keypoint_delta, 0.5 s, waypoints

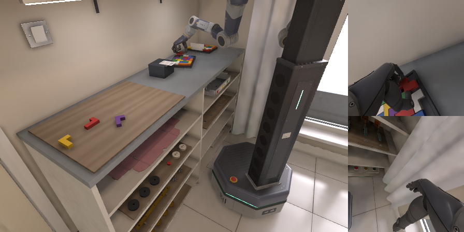R 781 702 1230, 0 100 -1, -24 1 97, 96, tips 15 -12 123, 21 106 124, 4 106 125, -13 107 122, -28 104 102. L 28 418 1416, 2 100 1, 97 -2 -24, 21, tips 17 -22 106, 17 -71 107, 6 -45 62, -10 -43 56, -22 -42 51. Base. Camera 1327, -2 56 83, 100 4 0

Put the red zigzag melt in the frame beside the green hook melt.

R500500500t500500500 L500509500485501503514500496t500493498i501508497m500500500r500500500l500500500 B500500500
